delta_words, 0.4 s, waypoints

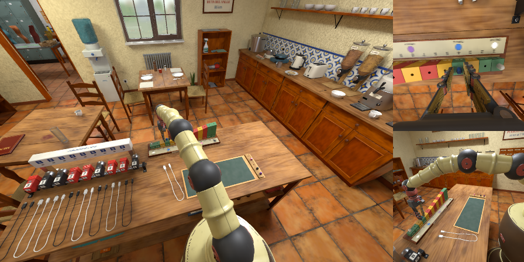R -242 842 806, 0 100 0, -97 0 -25, 28. Base. Camera 947, 0 69 73, 100 0 0

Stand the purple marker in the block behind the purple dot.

R right 2 up 28 near 1 B500500500
